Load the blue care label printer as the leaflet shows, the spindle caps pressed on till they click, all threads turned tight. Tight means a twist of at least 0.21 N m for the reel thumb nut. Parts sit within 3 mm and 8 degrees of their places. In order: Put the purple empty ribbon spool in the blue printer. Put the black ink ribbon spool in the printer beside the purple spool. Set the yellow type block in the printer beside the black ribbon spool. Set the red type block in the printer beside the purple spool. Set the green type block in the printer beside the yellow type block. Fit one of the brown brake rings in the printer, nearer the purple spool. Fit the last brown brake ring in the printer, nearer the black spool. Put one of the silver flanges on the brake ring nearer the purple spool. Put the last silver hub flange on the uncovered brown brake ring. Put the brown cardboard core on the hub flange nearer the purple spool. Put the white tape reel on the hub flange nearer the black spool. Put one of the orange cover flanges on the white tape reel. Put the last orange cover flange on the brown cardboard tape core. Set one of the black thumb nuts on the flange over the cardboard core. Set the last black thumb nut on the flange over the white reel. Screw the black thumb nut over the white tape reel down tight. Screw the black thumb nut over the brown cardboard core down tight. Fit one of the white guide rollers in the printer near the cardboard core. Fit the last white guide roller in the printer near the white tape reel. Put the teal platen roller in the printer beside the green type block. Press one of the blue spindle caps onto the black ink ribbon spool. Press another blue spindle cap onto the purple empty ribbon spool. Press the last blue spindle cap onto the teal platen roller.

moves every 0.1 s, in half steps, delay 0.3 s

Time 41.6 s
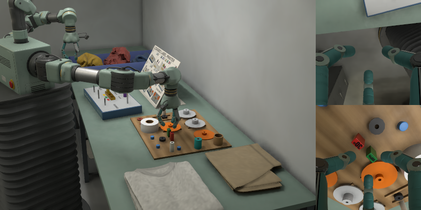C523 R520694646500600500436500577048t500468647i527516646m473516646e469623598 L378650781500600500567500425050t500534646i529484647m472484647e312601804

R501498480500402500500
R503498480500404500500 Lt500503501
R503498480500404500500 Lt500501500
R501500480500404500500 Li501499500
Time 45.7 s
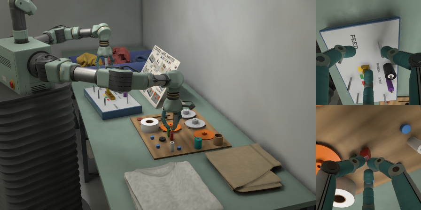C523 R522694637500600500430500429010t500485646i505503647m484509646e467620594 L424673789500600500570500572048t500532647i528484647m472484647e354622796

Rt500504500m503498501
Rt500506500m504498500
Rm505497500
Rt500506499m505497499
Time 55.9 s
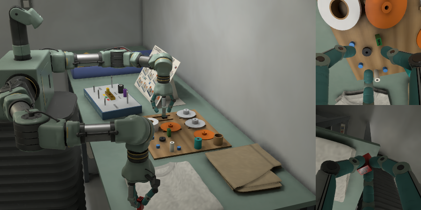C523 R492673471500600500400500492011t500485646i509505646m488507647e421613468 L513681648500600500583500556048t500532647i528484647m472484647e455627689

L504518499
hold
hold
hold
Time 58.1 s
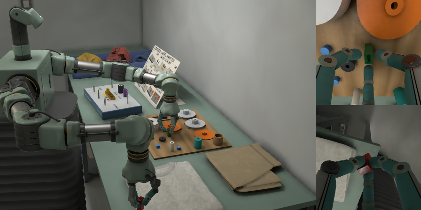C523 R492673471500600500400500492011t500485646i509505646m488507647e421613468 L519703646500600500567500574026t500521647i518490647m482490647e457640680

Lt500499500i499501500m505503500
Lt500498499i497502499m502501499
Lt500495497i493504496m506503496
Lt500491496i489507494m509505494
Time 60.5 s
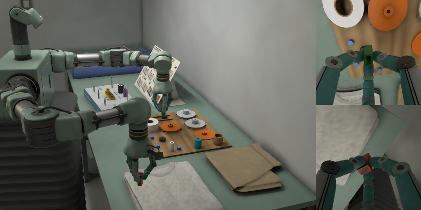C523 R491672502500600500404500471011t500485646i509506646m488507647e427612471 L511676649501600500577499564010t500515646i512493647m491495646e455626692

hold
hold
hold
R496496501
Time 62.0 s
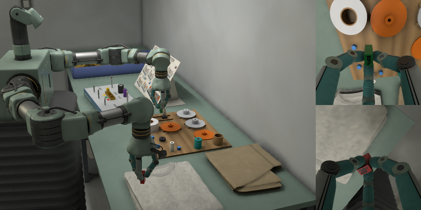C523 R493673507500600501405500467011t500485646i509506646m488507647e431612478 L509675654500600500577500564010t500515647i512493647m491495646e450625700

B495561576
B495557572
B496550563
B497540551
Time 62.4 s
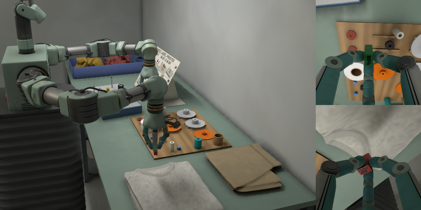C523 R504672559500600500414500449011t500485646i509506646m488507647e449612513 L491676706500600499562500578010t500515647i512493647m491495646e426625736

Rt500508496i498498499m507492496 B498528535
B499514518
hold
Lt501490495m504503498
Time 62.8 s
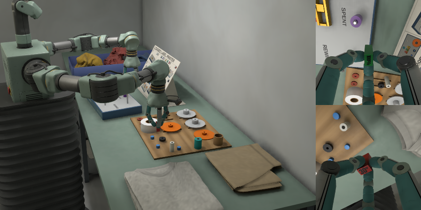C523 R505672600500600500423500436011t500485646i509506646m488507647e459612549 L469675743501600499549500587010t500515647i512493647m491495646e398625764

hold
hold
hold
hold
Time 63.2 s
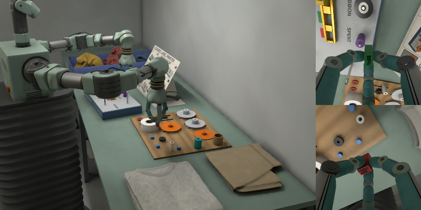C523 R505673611500600500426500433011t500485646i509506646m488507647e460612556 L462675752500600500545500589010t500515647i512493647m490495646e393625768

hold
hold
hold
hold
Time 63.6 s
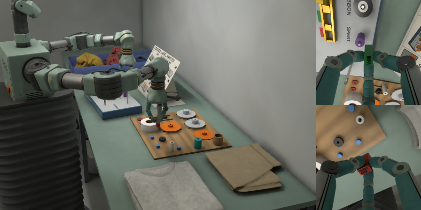C523 R505672611500600500426500432011t500485646i509506646m488507647e460612556 L462675753500600500545500589010t500515646i512493647m490495646e393625768

hold
hold
R474498543500494500500 L462492496502504501500
R453504583500488500500 L428490491504508501500
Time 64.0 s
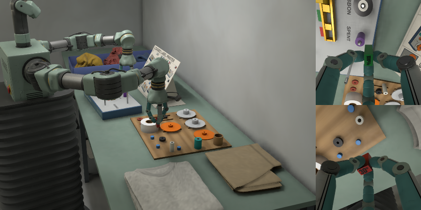C523 R505673610500600500426500433011t500485646i509506646m488507647e460612556 L462675752500600500545500589010t500515646i512493647m490495646e393625768

R430520628500482500500 L392502487505510503500
R419536648500480500500 L376524490505512503500
R419552648500478500500 L381546489505512503500
R427560634500478500500t499509496i498497498m508491494 L397558489505512503500
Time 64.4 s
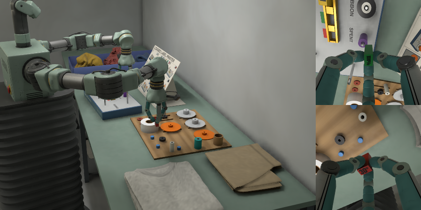C523 R503673615500600500428500431011t500485646i509506646m488507647e461612557 L459675751500600501546499589010t500515646i512493647m490495646e390625770

R444556601500478500500 L428556491503512503500
R461546568502480501500i496497498m509490494 L455546492503512505500
R478528536502486501500t499508497i497498499m508491495 L476528496
Rt500507497i498498499m507492495 L488512497501506502500
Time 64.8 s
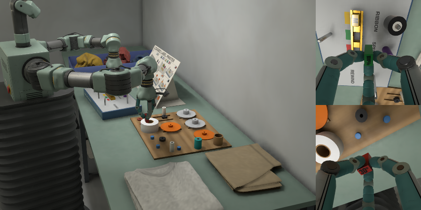C523 R493679634500600499435500424011t500485646i509506646m488507647e469614571 L443679750499600504551497586010t500515646i512493647m490495646e378629779

hold
Rt500509496
hold
R498498499
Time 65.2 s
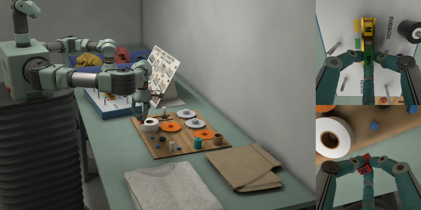C523 R487686646500600500443500418011t500485647i509505646m488507647e471618577 L435686749498600505556497583010t500515646i512493647m490495646e375632780

hold
L498498499
hold
R498498499 L500500500
hold
R498498499
L498498499
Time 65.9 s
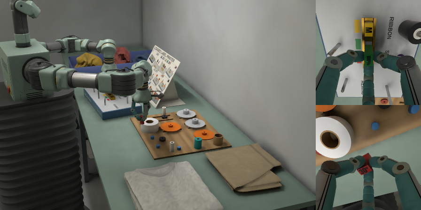C523 R487686646500600500443500418011t500485647i510505646m488507647e471618577 L435686749497600505557497582010t500515646i512493647m490495646e375632780

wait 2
L496504499498498499500
L496512501497496497500
L496520501
L496522501
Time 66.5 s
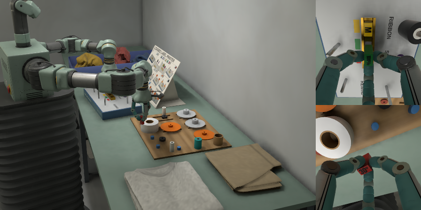C523 R487687646500600500443500418011t500485647i510505646m488507647e471618577 L435687749497600505557497582010t500515646i512493647m490495646e375632780

L498524499
L498524499498500499500
L498522499
L498514499
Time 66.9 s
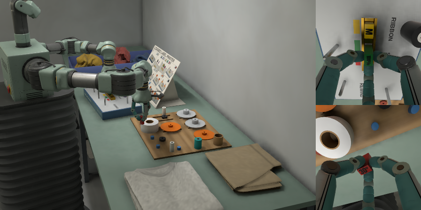C523 R487687646500600500443500418011t500485647i510505646m488507647e471618577 L435689749498600504555498583010t500515646i512493647m490495646e374635780

L498508499
hold
hold
hold
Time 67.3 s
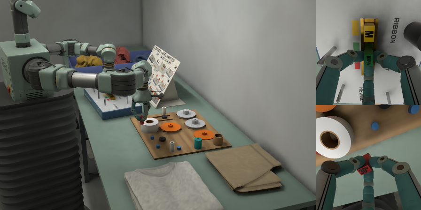C523 R487687646500600500443500418011t500485647i510505646m488507647e471618577 L435693749498600503555498583011t500515646i512493647m490495646e374637780

R481484532 Lt501492497i492508495m503502499
R463472569 Lt500497499i497503499m501501500
R442462615502500501500 L498490499t500501500i501500500m499500500
R429462642 L496480501t500502500i502499500m498499500
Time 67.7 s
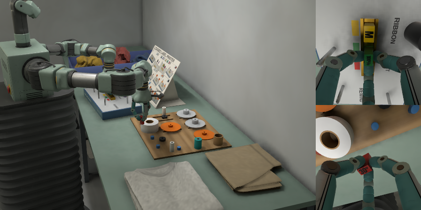C523 R487686646500600500443500418011t500485647i510505646m488507647e471618577 L435694749498600503555498583010t500515646i512493647m490495646e374637780

R419468656501500502500 L496460501t500503499i503499499m497498499
R415472662 L495442505t500504499i503498499m496497499
R413476663501498502500t500508496i497499499 L489432520t500511500i510494500m488493501
R415476663503500503500 L483428541t500518500i516490500m481489501
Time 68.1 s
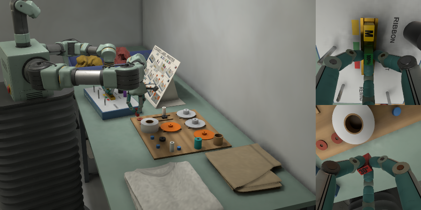C523 R480682659500600500443500418011t500485647i510505646m488507647e474616589 L435693749498600503555498583014t500517647i514492647m489495646e374637780

R415480663 L470428573498500499500t500517500i516491500m482489501
R415482663504500501500 L460430601
R415486663 L453434620e422462535
R415490663504500501500 L448440631499500498500e423466531
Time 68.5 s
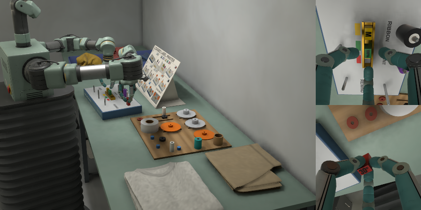C523 R467679684498600501443500418011t500485646i509506646m488507647e476615614 L434684751499600503555498583036t500528647i522487647m479488647e373631782

R415504662 L447456635e424474527
R419520656503500503500 L447472637498500499500
R425538639t500509495i496497497m509490494 L451492628498500499500
R437548620t500510495i495496497m510490494 L457502615
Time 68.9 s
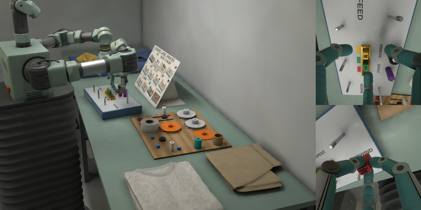C523 R453677713497600502443500418011t500485646i509506646m488507647e470615640 L427673771499600502555499583061t500539646i533481647m467481647e362624787

R454548585504500501500i494496497m510489493 L467510586499500498500
R471542552i495496497 L476514558
R486528523504500501500 L486510529
Rt500507497i499499499m507492496
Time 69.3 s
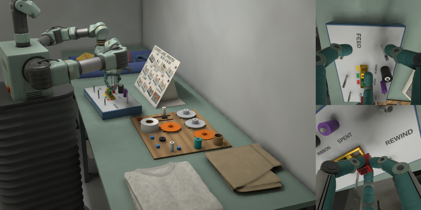C523 R442681733496600502443499418010t500485646i509505646m488507647e458618662 L420672789500600500555500584061t500539646i533481647m467481647e351621790

hold
Rm507492495
Rt500508496i498498499m508491495
hold
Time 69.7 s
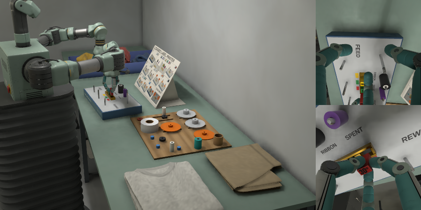C523 R439687740495600504443500418011t500485646i509506646m488507647e453623668 L417674797500600500555500583061t500539646i533481647m467481647e347622791

L499498498
hold
R500496494 L499496496
L502496494
hold
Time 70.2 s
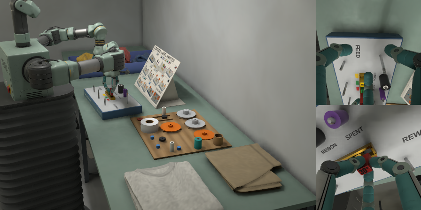C523 R439687740495600504443500418011t500485646i509506646m488507647e453623668 L417674797500600500555500583061t500539646i533481647m467481647e347622791

hold
R501496496 L499496496
hold
hold
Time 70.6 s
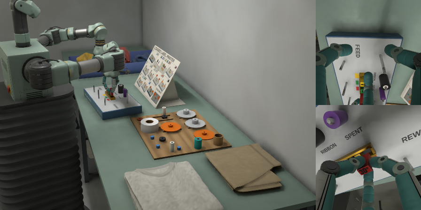C523 R439687740495600504443501418011t500485646i509506646m488507647e453623668 L418674797500600500555500583061t500539646i533481647m467481647e347622791

hold
R501502496498498501500
R501508496493498502500
R501516496
R501520498
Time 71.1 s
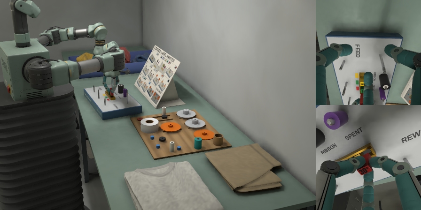C523 R439687740495600504443500418011t500485646i509506646m488507647e453623668 L418674796500600500555500583061t500539646i533481647m467481647e347622791

R501524498
R499524498
R499520496
R499514496
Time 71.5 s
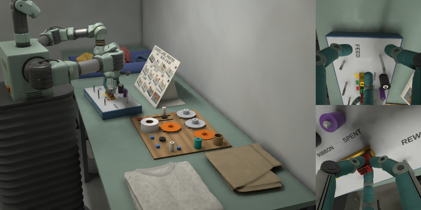C523 R439690740494600501444497417011t500485646i509506646m488507647e452624669 L418674796500600500555500583061t500539646i533481647m467481647e347622791

hold
R499502498
hold
hold
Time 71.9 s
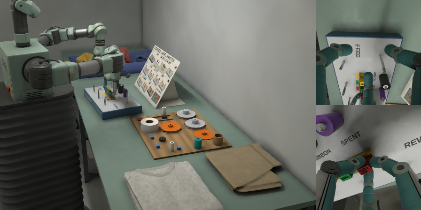C523 R440693740494600501444497417011t500485646i509506646m488507647e451626670 L418674796500600500555500584061t500539646i533481647m467481647e347622791

hold
R499498496t500506497i498499499m506493496
Rt500502499i499500500m502498499
R499490496t500499500i501500500m499500500
R499478496t500498500i502501500m498501500 L502496494500502500500
R499458496t500497500i503502500m497501500 L513486476500510500500
R502440492500502500500t500496500i504503500m496502500 L526478451500520500500
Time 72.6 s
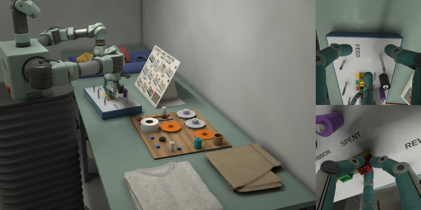C523 R440694740494600501444497417011t500485646i509506646m488507647e451626670 L418674796500600500555500584061t500539646i533481647m467481647e347622791

R518418472498514499500t500488500i513507500m490506499 L546472419500528500500
R538404444499526498500t500481500i519511500m484509499 L559474396500532500500
R565402412499538498500t500483500i519510500m484509499 L569478382500534500500
R585414384499542498500t500490500m489506500 L573484375500534500500
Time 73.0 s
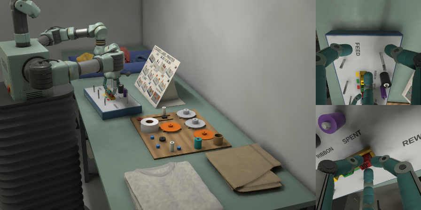C523 R440690740494600501444497417016t500482646i511507646m485509647e452623669 L418673795500600500557500582061t500539646i533481647m467481647e349621791

R601440363499544498500 L575490373500534500500
R608468353497544497500 L575494373500534500500
R608510351497544497500 L573496373500534500500
R605544354497544497500 L573498375500534500500
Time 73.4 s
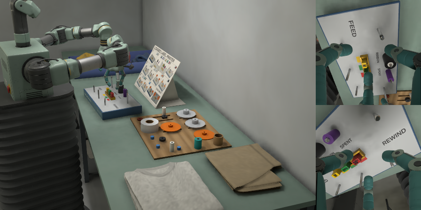C523 R448675730496600501432498427057t500462647i531518646m469518646e460614659 L429670778500600500571500570061t500539646i533481647m467481647e360620788

R602574360499544498500e545560369 L573502375500534500500
R599588363499544498500 L572506377500534500500e603508432
R591590375499544498500 L568510386500534500500
R580586389499544498500 L559514398500534500500
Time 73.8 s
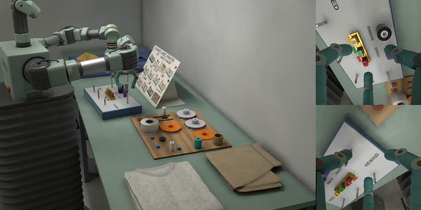C523 R465674708498600501416498445061t500462647i533519646m467519647e471613637 L441669759500600500583500556061t500539646i533481647m467481647e374619781

R560572417499544498500 L544518423500534500500
R538554444499542498500 L529518448500532500500
R520532470499532498500 L514512471498524499500
hold
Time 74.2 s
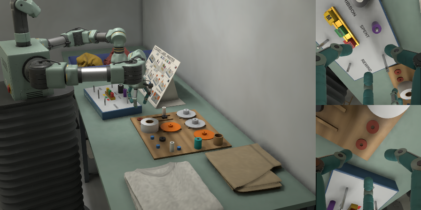C523 R478686690499600501407499464061t500461647i534519646m467519647e476623618 L451671743500600500591500542061t500539646i533481647m467481647e389619771

hold
L498498499501502498500
hold
hold
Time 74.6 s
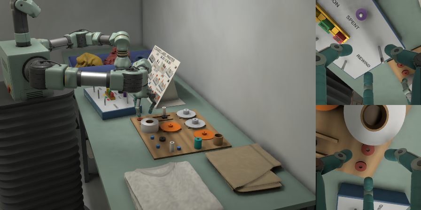C523 R485695681500600500401500485061t500461647i534519646m467519647e476628611 L456673734499600500597501526061t500539646i533481647m467481647e394620767

hold
hold
R496498501 L495496503
R495498503
